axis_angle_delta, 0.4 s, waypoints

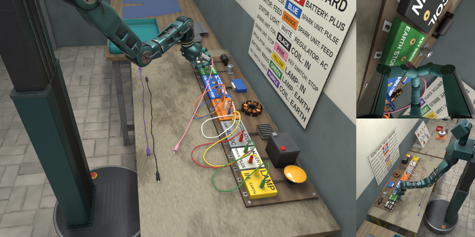R 577 287 79, 77 1 -63, 63 0 77, 1, tips 0 -5 134, 9 5 138, -9 5 138. Base. Camera 233 -894 755, 13 75 -65, 99 -14 3

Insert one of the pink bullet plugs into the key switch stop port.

position: -0.1 0.0 -1.0; rotation: -0.32 0.95 0.01 0.5; gripper: 0.0; thumb: 0.0 0.9 -0.6; index: -1.9 -1.1 -1.7; middle: 1.8 -1.1 -1.7
